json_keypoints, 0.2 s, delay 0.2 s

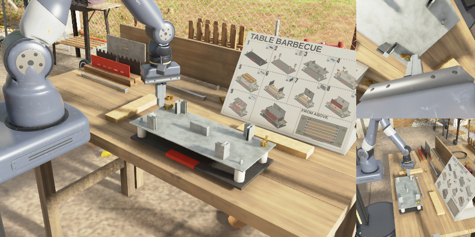R 394 -147 92, 0 0 -100, -87 49 0, 0. Base. Camera -414 -871 582, 69 56 -45, 63 -77 2
{"arm": {"points": [394.0, -146.4, 212.5, 402.8, -151.9, 92.5, 385.4, -142.1, 92.5]}, "base": [0.0, 0.0, 0.000]}

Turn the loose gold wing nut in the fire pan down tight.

{"arm": {"points": [395.6, -144.7, 219.1, 404.5, -149.8, 99.1, 387.1, -139.9, 99.1]}, "base": [0.0, 0.1, 0.000]}
